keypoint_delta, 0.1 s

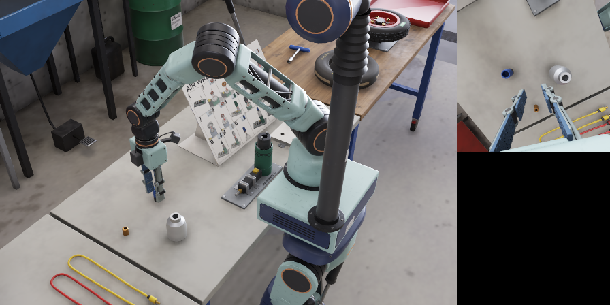R -228 1084 1162, 1 100 0, 66 -1 -75, 40. Base. Camera 2029, -1 63 78, 100 1 0

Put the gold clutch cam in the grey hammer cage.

R457518473496500498500500502
